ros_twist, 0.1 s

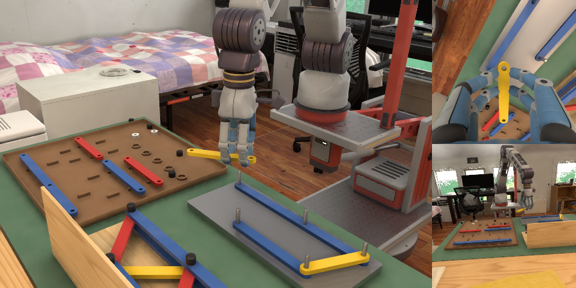R 848 209 117, -1 1 -100, 81 59 0, 15, tips 18 -15 146, 18 16 147, -18 15 146, -18 -16 146. Base. Camera 1380 802 508, -57 -71 -42, -78 62 1

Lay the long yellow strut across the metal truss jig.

twist: {linear: {x: -0.023, y: 0.234, z: -0.012}, angular: {x: -0.04, y: -0.10, z: 0.44}}
gripper: {position: 0.000}
thumb: {thumb_x: 0.000, thumb_y: 0.000, thumb_z: 0.000}
index: {index_x: 0.000, index_y: 0.000, index_z: 0.000}
middle: {middle_x: 0.000, middle_y: 0.000, middle_z: 0.000}
ring: {ring_x: 0.000, ring_y: 0.000, ring_z: 0.000}
cmd_vel: {linear: {x: 0.000, y: 0.000}, angular: {z: 0.00}}
